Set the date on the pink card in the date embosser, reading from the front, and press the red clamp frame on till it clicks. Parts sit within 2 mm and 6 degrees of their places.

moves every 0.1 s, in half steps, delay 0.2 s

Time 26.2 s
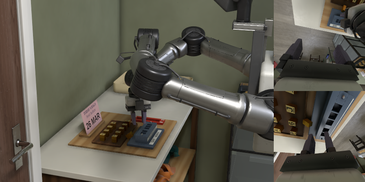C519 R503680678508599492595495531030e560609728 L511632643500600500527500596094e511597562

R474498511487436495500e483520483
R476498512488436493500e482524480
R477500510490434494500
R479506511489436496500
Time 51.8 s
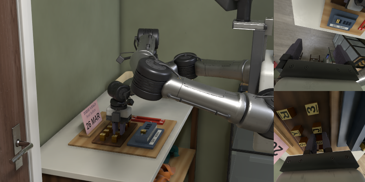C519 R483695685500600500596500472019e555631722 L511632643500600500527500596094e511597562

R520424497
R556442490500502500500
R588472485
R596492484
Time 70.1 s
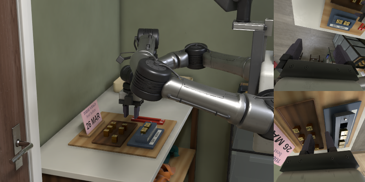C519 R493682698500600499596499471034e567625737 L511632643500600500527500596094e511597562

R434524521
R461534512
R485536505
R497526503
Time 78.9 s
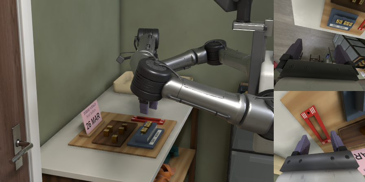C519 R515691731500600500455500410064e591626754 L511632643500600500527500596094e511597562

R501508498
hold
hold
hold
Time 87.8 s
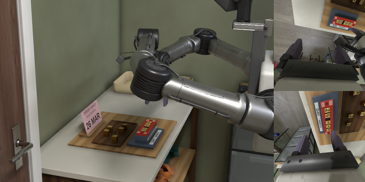C519 R521660680500600500404500530064e575609742 L511632643500600500527500596094e511597562

hold
hold
hold
hold
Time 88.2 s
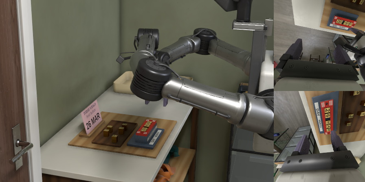C519 R521660680500600500404500529064e575609742 L511631643500600500527500596094e511597562

hold
hold
hold
hold
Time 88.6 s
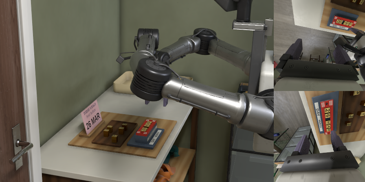C519 R521660680500600500404500529064e575609742 L511631643500600500527500596094e511597562

done
